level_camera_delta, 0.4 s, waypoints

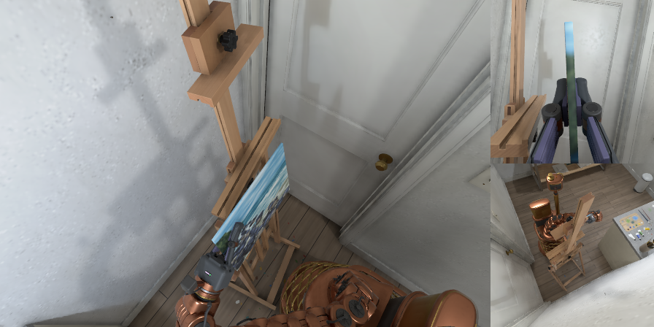R -42 617 192, 42 -47 78, 81 -20 -56, 4. Camera 2033, -2 87 50, 100 3 0

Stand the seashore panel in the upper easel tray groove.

R500403500501500499496
